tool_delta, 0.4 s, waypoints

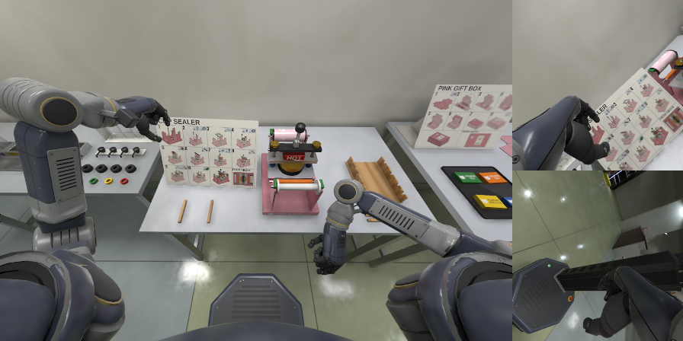R 188 585 113, -46 88 -8, 16 0 -99, 38, tips 15 10 124, 15 84 125, 6 43 75, -10 40 66, -21 39 60. L -269 316 394, 7 96 25, -25 26 -93, 25, tips 15 -19 124, 15 -75 126, 6 -43 74, -10 -40 66, -21 -39 59. Base. Head 0 52. Camera 1414, 0 79 62, 100 0 0

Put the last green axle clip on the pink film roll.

R502499500500500500499t500500500i500500500m500500499r500500500l500500500 L503497501500500500500t500500500i500500500m500500500r500500500l501501500 B542433500 E499499
